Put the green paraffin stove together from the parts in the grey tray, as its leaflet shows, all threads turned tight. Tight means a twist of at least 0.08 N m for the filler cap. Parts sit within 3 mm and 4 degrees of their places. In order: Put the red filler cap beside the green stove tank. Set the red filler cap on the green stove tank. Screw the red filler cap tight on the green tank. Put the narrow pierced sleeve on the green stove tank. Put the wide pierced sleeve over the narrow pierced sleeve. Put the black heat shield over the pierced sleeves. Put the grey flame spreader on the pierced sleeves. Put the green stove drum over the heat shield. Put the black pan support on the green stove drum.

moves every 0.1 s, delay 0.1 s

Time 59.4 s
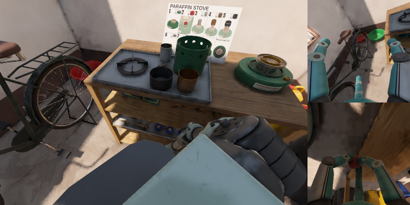C549 R537755328516598512540482590017t500477646i502502644m479512646e546630315 L368529271477534591596495526142t500582647i571459647m429459647e372549161 E462549

R500474500e499475500 L501474499e499475501
R500474500e500475500 L502473500e499475501
R500476500e498477498 L502475500e500476501
R501475499i491494494e499476499 L502475500e499476501
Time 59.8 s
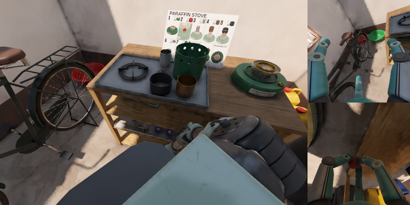C549 R537755328516598512540482590017t500477646i502502644m479512646e546629315 L368529271477535591596495526142t500582647i571459647m429459647e372548161 E462549

R501475499e498476499 L501475500e500476501
R501473499e500474501 L501473499e499475501
R500473500e501474502 L501472499e499475502
R500474500e500476501 L502473499e499476502
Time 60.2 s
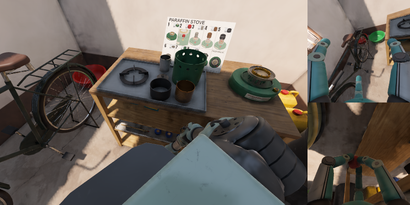C549 R537755328516598512540482590018t500477646i503502645m479512646e546629315 L368529271477535591596495526142t500582647i571459647m429459647e372548161 E462549

R500475500e499476500 L502474500e499477502
R500476500e498476498 L502475500e500477501
R500475500e499476499 L501475500e500476501
R501475499e500476500 L501475499e500476501
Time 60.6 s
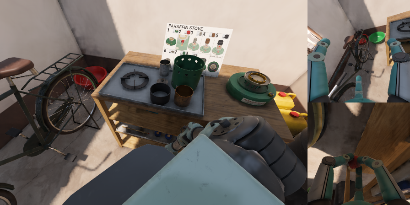C549 R537755328516598512540482590018t500477646i503502645m479512646e546629315 L368529271477534591596495526142t500582647i571459647m429459647e372548161 E462549

R501475500e500476500 L501475499e500477501
R501476500e498477498 L502476499e500477500
R500478500e495479494 L502478500e501476499
R501482499e492482490 L502481500e501477497
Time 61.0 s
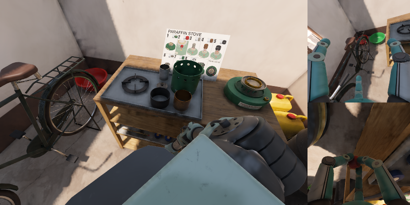C549 R537755328516598512540482590018t500477646i503502645m479512646e545629314 L368529270477535591596495526142t500582647i571459647m429459647e372548161 E462549

R501486499e494486493 L501485500e501483498
R501490499e497491497 L501489499e500490500
R500494499e500495500 Le499496502
Re500498501
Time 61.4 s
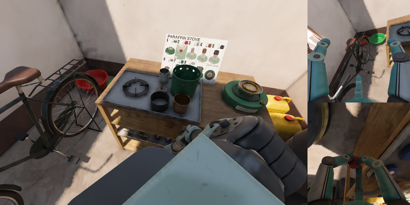C549 R537757328516598512540482590018t500477646i503502645m479512646e544631312 L368531271477534591596495526142t500582647i571459647m429459647e372549160 E462549

R501498500
hold
Rt500515493i492494495
hold
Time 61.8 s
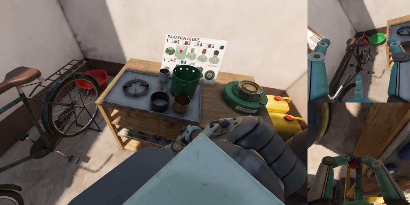C549 R537757328516598512540482590018t500477646i503502645m479512646e544631312 L368531270477535591596495526142t500582647i571459647m429459647e372549159 E462549

hold
R501496500e500497500 L502495500e499497502
R501489500e500490500 L502488500e499490502
R501479500e501480502 L502479500e499482503
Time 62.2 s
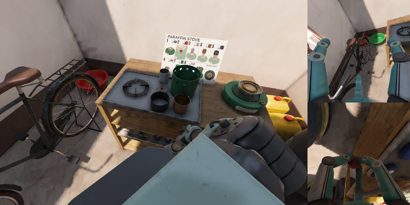C549 R537757328517598512540482590018t500477646i503502645m480513646e544631312 L368531271477535591596495526142t500582647i571459647m429459647e372548160 E462549

R500471500e503472505 L502471499e498476504
R500467499e505469508 L502467499e498474505
R500470499e503471505 L502470499e498475504
R501473499e500475501 L502474500e499476502
